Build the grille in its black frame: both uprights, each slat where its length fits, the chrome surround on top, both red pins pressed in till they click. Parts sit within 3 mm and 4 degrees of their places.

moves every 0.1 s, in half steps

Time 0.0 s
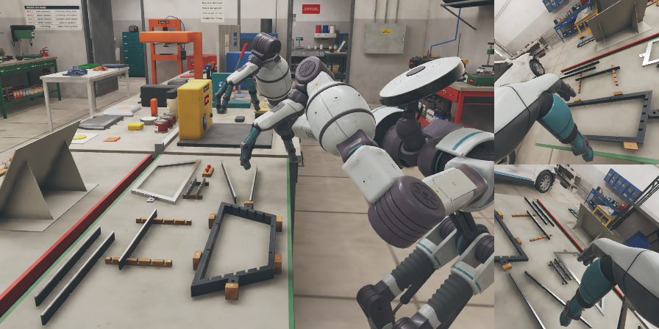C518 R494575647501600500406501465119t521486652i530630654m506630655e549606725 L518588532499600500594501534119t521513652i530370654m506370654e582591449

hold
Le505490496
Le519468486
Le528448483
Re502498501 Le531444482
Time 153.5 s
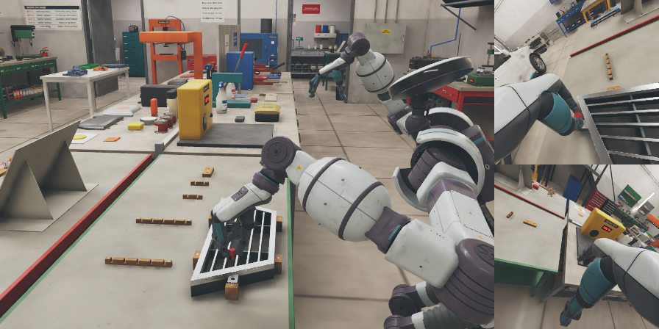C518 R591575729501600500409501541119t521486652i530630654m506630655e686605746 L494626473500600501593500536001t521457653i524426655m509445579e604609414

L506536463
L502534489497498501500
L500518500
hold
hold
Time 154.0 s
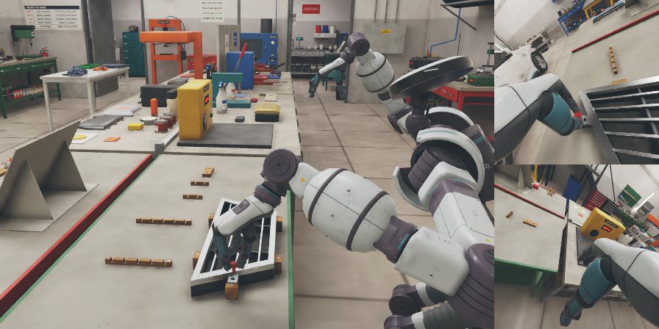C518 R591575730501600500409501541119t521486652i530630654m506630655e686605746 L494632470499600500593501537001t521457653i524426655m509445579e609611414

hold
hold
hold
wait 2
L499504502497500505500
L499508504493500510500
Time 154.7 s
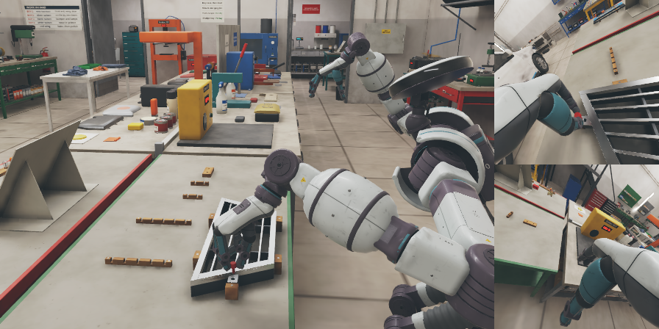C518 R591575729501600500409501541119t521486652i530630654m506630655e686605746 L494632470497600499593503537001t521457653i524426655m509445579e609611413

L501514506493500510500
L501516503
L500514500
hold
hold
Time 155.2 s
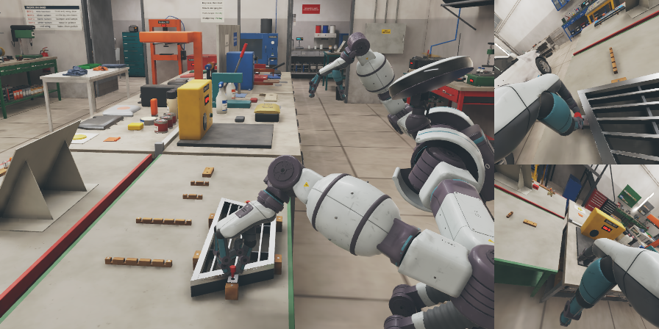C518 R591575729501600500409501541119t521486652i530630654m506630655e686605746 L494635471494600496593507537001t521457653i524426655m509445579e611611413

L500500500
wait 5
L501502498502500501500
L501506498503500502500
L502510497
L501512498
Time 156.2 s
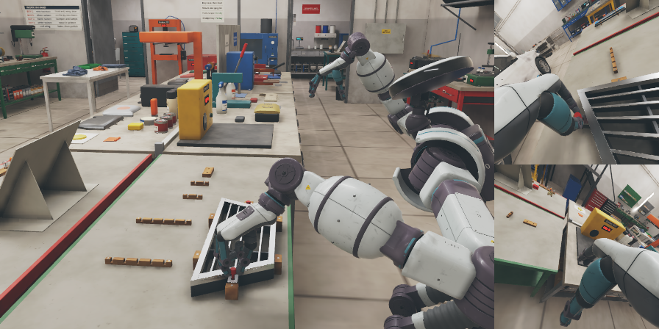C518 R591575729501600500409501541119t521486652i530630654m506630655e686605746 L494636470493600498592507537001t521457653i524426655m509445579e612611413

L500512500
L499510502
L500512500e503506499
L500514500e503506499
L500514500e503506499
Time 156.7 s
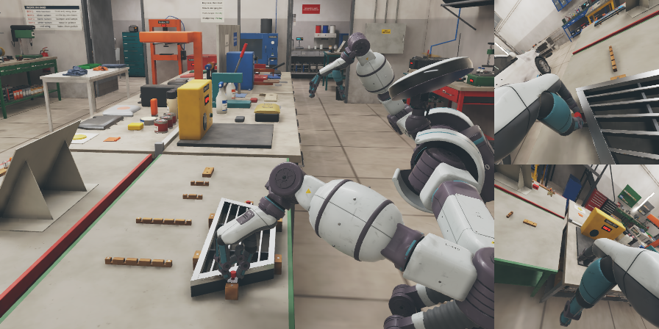C518 R591575730501600500409501541119t521486652i530630654m506630655e686605746 L494639470493600498592508537001t521457653i524426655m509445579e613612413

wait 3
Lt501494498i501506498
Lt500501500i500501500
Li500499500
hold
Lt500501500i500499500
Li500499500
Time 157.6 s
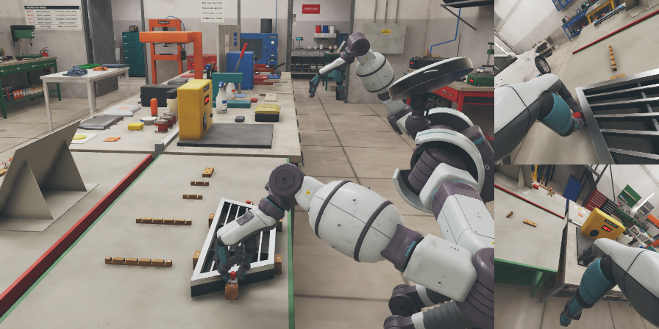C518 R591575729501600500409501541119t521486652i530630654m506630655e685605746 L494639470493600498592507537004t521459653i524424655m509445579e613612413

Lt500504500i499497500
Lt500504500i499496500
Li500498500
Lt500502500m500500502
Lm500500505
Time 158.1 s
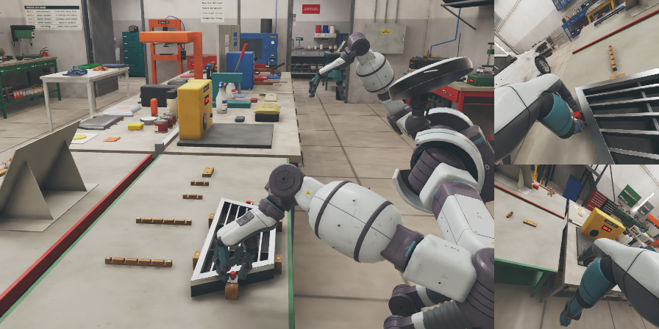C518 R591575729501600500409501541119t521486652i530630654m506630655e685605746 L494640470493600498593507537009t521463653i523421655m509445580e613612413

L500498500m500500507
L500490500
L500474500
L489466498502500497500m500500503
L472470491503500492500
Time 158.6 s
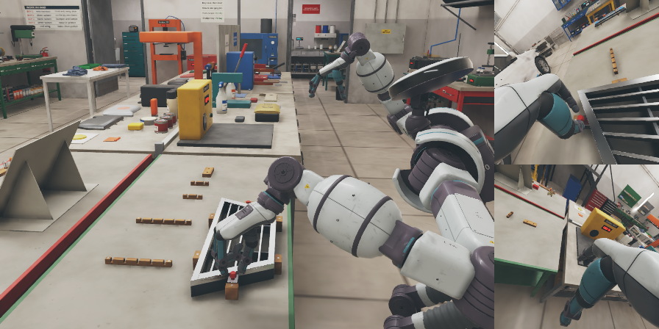C518 R591575729501600500409501541119t521486652i530630654m506630655e685605746 L493635470494600499593506537010t521463653i524421655m509446587e612611413

L463488490505500489500m500500503
L472510491m500500503
L487522494502500497500
L499526497m499500503
L501526498e504508501
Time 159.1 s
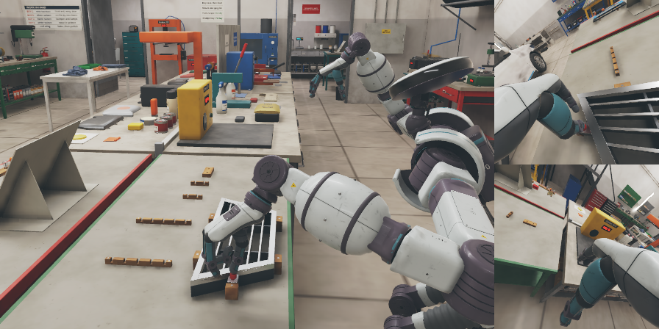C518 R592575730500600500409500541119t521486652i530630654m506630655e685605746 L489636469499600502593500537009t522463653i524421655m508446592e606609414

L499524497m500500502
hold
hold
hold
L498508496t500505501i499496500
L497496498t500510501i499492500
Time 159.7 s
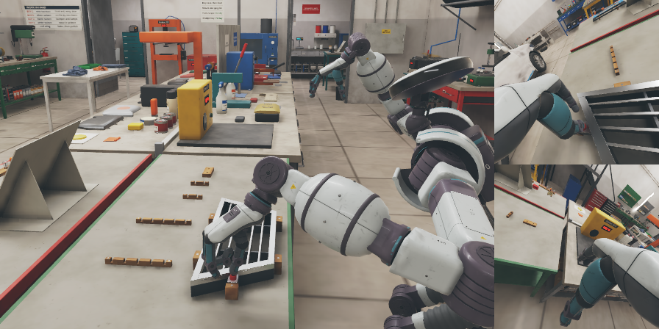C518 R591575730501600500409501541119t521486652i530630654m506630655e686605746 L488636469500600502593500537011t522464653i523419655m509446593e606610414

L498484499t500516501i498489500
L500468500t500517500i499489500
L502444501i499489500
L500422500t500508500i499489500
L496408492t500508500i499489500
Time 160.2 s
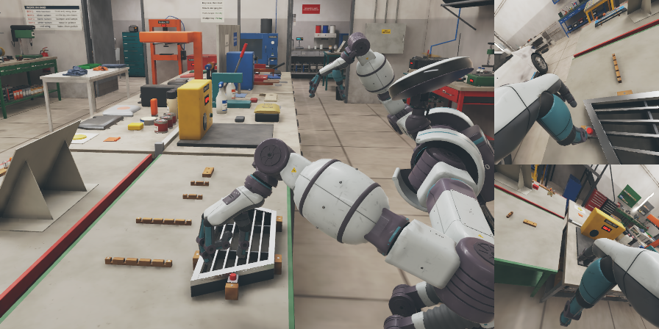C518 R591575729501600500409501541119t521486652i530630654m506630655e686605746 L488623469498600501593501537040t521484654i521401655m509446593e604608414

L489410481t500509500i500489500
L483434464t500510500i500489500
L480464455t500511500i500490500
L484488463t500511500i500490500
L491498477t500511500i500490500
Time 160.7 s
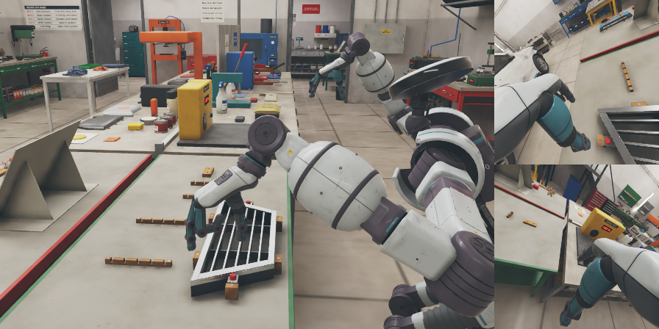C518 R591575729501600500409501541119t521486652i530630654m506630655e686605746 L485611460499600501593500537065t521500654i521384655m509446593e600605415

L496500492t500511499i500489499
Lt500511498i500490498
L500500500t501508498i501493498
Lt500505499
hold
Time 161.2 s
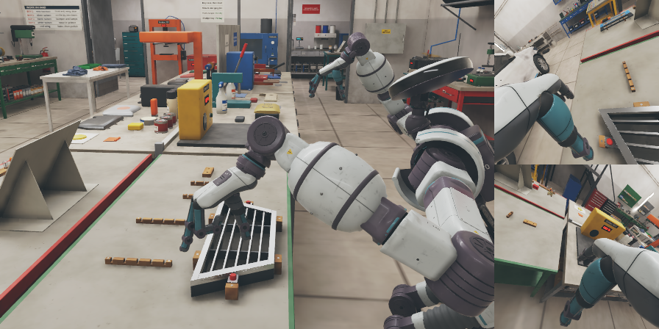C518 R591575729501600500409501541119t521486652i530630654m506630655e686605746 L484611460499600501593501537084t521513652i522373654m509446593e600605415

hold
hold
hold
hold
hold
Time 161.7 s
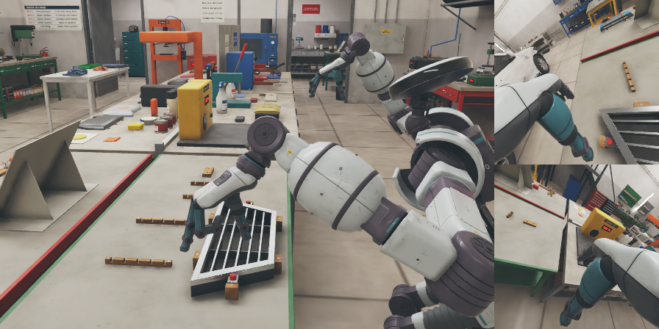C518 R591575729501600500409501541119t521486652i530630654m506630655e686605746 L484611460499600501593501537084t521514652i522374654m509446593e600605415

hold
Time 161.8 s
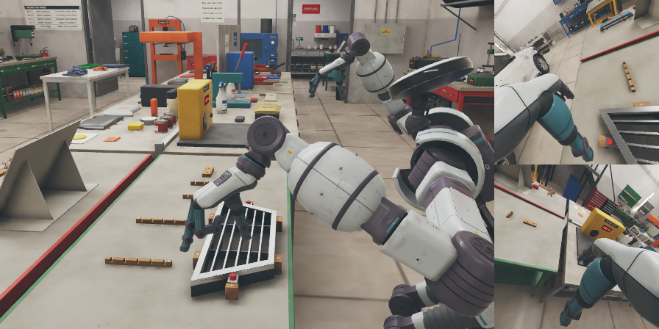C518 R591575729501600500409501541119t521486652i530630654m506630655e686605746 L484611460499600501593501537084t521514652i522374654m509446593e600605415

hold
hold
hold
hold
hold
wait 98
done
